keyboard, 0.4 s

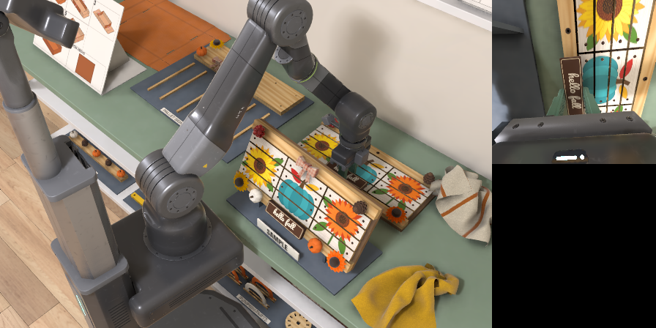R 250 1164 1040, 1 100 0, 70 0 72, 33. Base. Camera 1229, -1 73 68, 100 2 0

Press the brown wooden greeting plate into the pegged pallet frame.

> a1 f3 x33
